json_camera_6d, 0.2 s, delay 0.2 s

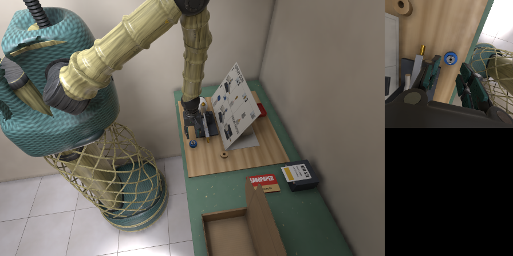R 3 26 1165, 5 65 76, -99 12 -4, 46. Base. Camera 1014, -6 -64 -76
{"arm": {"position": [0.003, 0.026, 1.165], "rotation": [0.115, 0.754, -0.647, -0.992, 0.121, -0.036], "gripper": 0.046}, "base": [0.000, 0.000, 0.000]}

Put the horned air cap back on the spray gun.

{"arm": {"position": [0.000, 0.047, 1.179], "rotation": [0.141, 0.751, -0.645, -0.989, 0.141, -0.053], "gripper": 0.046}, "base": [0.000, 0.000, 0.000]}
